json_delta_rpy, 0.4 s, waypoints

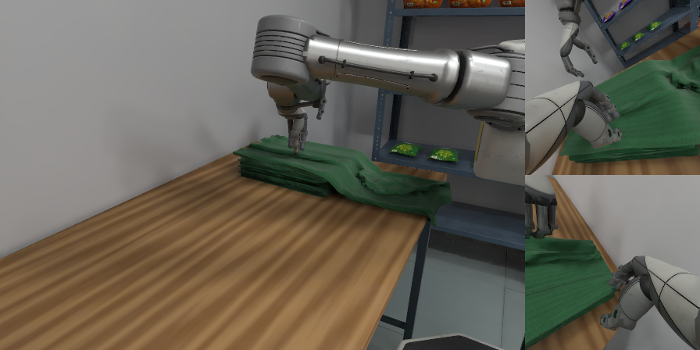R 698 -185 162, 3 2 -100, 82 58 3, 59, tips 13 14 134, 25 88 135, 7 89 136, -11 89 131. L 603 49 122, 1 -4 -100, -31 95 -4, 20, tips 15 -32 134, 25 -68 136, 7 -68 135, -11 -68 131. Base. Camera 31 1051 475, 53 -76 -36, -82 -57 0

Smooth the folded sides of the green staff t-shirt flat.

{"right": {"position": {"x": -0.1, "y": 0.1, "z": 0.1}, "thumb": {"thumb_x": 0.4, "thumb_y": 0.4, "thumb_z": 0.0}, "index": {"index_x": 0.0, "index_y": 0.2, "index_z": 0.0}, "middle": {"middle_x": 0.0, "middle_y": 0.2, "middle_z": 0.0}, "ring": {"ring_x": 0.0, "ring_y": 0.2, "ring_z": 0.0}}, "left": {"position": {"x": -27.1, "y": -23.5, "z": -40.8}, "rotation": {"roll": 0.1, "pitch": -0.1, "yaw": -11.9}, "grip": 0.10, "thumb": {"thumb_x": 0.5, "thumb_y": -5.0, "thumb_z": -0.2}, "index": {"index_x": -0.3, "index_y": 5.0, "index_z": -0.2}, "middle": {"middle_x": 0.0, "middle_y": 4.0, "middle_z": -0.5}, "ring": {"ring_x": 0.0, "ring_y": 3.3, "ring_z": 0.0}}, "base": {"forward": 0.2, "left": 0.0, "turn_left": 0.0}}
